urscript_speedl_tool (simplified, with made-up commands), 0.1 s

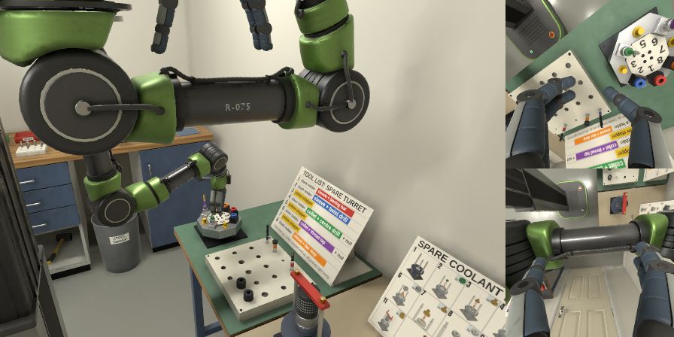R -52 23 496, 0 100 0, 90 0 44, 126, tips 0 -75 146, 12 74 147, -12 74 147. L -122 633 1114, -3 100 -3, 19 4 98, 41, tips 0 30 146, 12 -29 147, -12 -28 147. Base. Camera 1639, 0 39 92, 100 0 0

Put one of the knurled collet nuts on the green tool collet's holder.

right: speedl(in_tool([-0.004, -0.001, 0.000, 0.00, 0.00, 0.00]), a=5)
right: rq_move(0)
right: set_thumb([0.000, 0.000, 0.000])
right: set_index([0.000, 0.000, 0.000])
right: set_middle([0.000, 0.000, 0.000])
left: speedl(in_tool([-0.121, -0.187, 0.057, 0.02, -0.08, -0.17]), a=5)
left: rq_move(171)
left: set_thumb([0.000, 0.000, 0.000])
left: set_index([0.000, 0.000, 0.000])
left: set_middle([0.000, 0.000, 0.000])
set_base([0.000, 0.000, 0.00])
